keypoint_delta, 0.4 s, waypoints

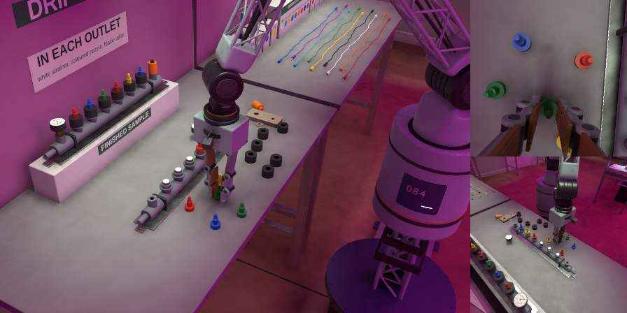R -7 886 1058, 0 100 0, -84 0 55, 26. Base. Camera 919, 2 59 81, 100 -4 0

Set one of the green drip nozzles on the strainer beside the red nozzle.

R452431548496501503503501498 B500500500
